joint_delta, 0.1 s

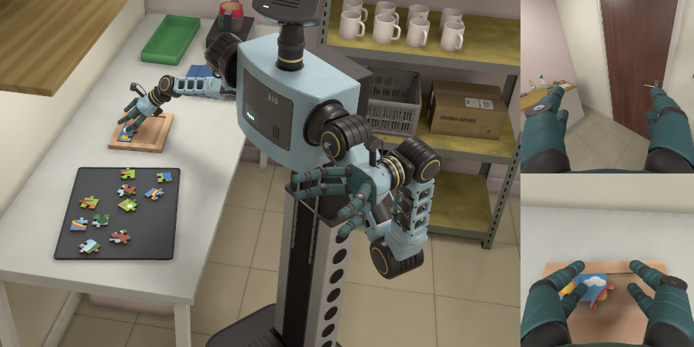R joints -37 25 61 64 84 -32 37, 120 -760 55, 52 -52 -68, -69 -72 3, 60, tips 19 -38 131, 19 38 131, -19 38 131, -19 -38 131. L joints 3 45 73 132 -97 85 -100, 360 469 628, 99 -8 -7, -9 -99 -12, 112, tips 19 66 131, 19 -66 131, -19 -66 131, -19 66 131. Torso joints 832. Base. Camera 1016 1119 1381, -50 -62 -60, -80 60 4

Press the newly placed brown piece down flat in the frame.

R527519510442523499439501t500500500i500500500m500500500r500500500 B500500500
